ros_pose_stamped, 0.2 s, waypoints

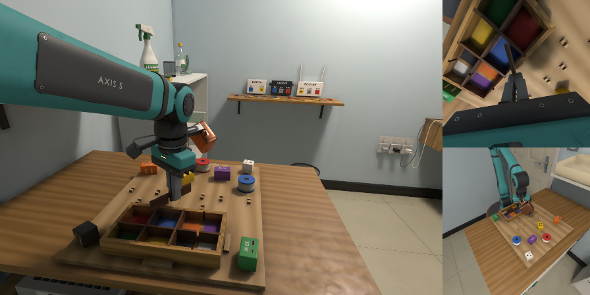R 525 -111 83, 0 1 -100, 59 81 1, 4. Camera 58 -268 402, 92 9 -37, 11 -99 3
pose: {position: {x: 0.5248, y: -0.1113, z: 0.0825}, orientation: {x: 0.312, y: 0.950, z: 0.003, w: 0.000}}
gripper: {position: 0.0040}

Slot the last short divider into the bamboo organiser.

pose: {position: {x: 0.4894, y: -0.1554, z: 0.0825}, orientation: {x: 0.134, y: 0.991, z: -0.002, w: 0.002}}
gripper: {position: 0.0000}
